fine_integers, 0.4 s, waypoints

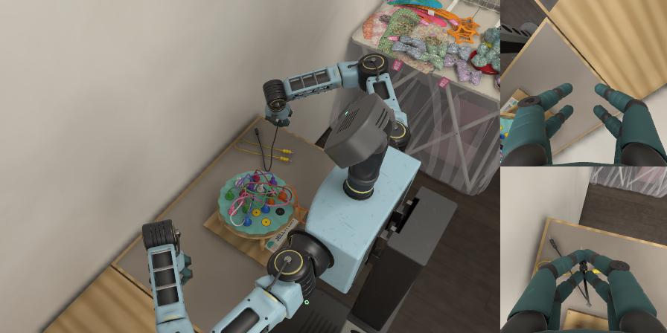R 485 -356 171, 11 -38 -92, -97 -25 -1, 0, tips 19 -4 131, 19 5 133, -19 9 133, -19 -7 133. L 363 337 230, 0 0 -100, 68 73 0, 30, tips 18 23 131, 19 -23 131, -19 -23 131, -19 23 131. Base. Camera -99 628 1360, 36 -50 -79, -81 -59 0
48484,-35615,17111,22621,-17563,4821,0,1856,-429,13142,1857,506,13284,-1857,884,13286,-1857,-738,13252,36254,33685,23021,-11495,-29224,6,2960,1832,2285,13099,1857,-2295,13094,-1857,-2327,13075,-1857,2318,13139,0,0,0

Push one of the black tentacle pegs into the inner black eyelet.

37055,-27737,19516,21166,-23059,170,9,1856,1840,11811,1857,-3022,10810,-1857,-2651,10902,-1857,2725,10868,36285,33692,23014,-11496,-29226,1,2964,1831,2290,13096,1857,-2305,13088,-1857,-2338,13070,-1857,2328,13133,-4,-5,2
